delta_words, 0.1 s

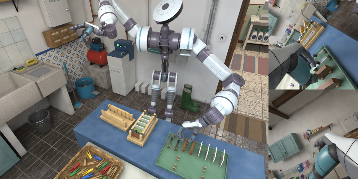R -438 355 1216, -85 30 -44, -53 -39 75, 119, tips 21 -14 152, 30 130 154, 6 130 155. L 301 928 699, -17 94 -31, 88 0 -47, 24, tips 22 -35 153, 30 -80 155, 5 -80 155. Base. Camera 1024, -3 58 81, 100 5 0

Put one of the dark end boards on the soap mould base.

R right 0 L left 1 down 12 cw 1 close 4t500497499i500503500m500502499 B500500500
